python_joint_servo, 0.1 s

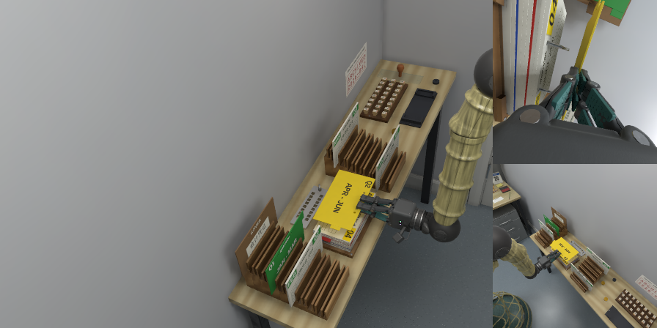R joints 138 3 12 136 6 88 77, 728 -145 116, 100 1 0, 0 3 100, 2. Torso joints 457. Base. Camera 367 791 1317, 46 -55 -70, -85 -49 -17
arm.servo_j([2.408, 0.058, 0.217, 2.369, 0.111, 1.533, 1.347])
arm.gripper.move(0.002)
torso.move(0.457)
base.move(0.000, 0.000, 0.000)

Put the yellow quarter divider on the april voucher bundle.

arm.servo_j([2.360, 0.055, 0.238, 2.358, 0.144, 1.579, 1.361])
arm.gripper.move(0.000)
